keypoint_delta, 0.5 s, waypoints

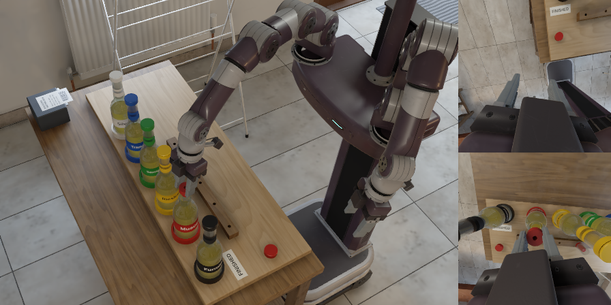R -78 1217 880, -12 98 -13, -71 0 70, 32. L 360 1143 733, -20 98 -3, -17 -1 98, 60. Base. Camera 1478, 3 77 64, 100 -4 0

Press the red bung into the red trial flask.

R497516500493501506506501494 L500500500500500500500500500 B500500500
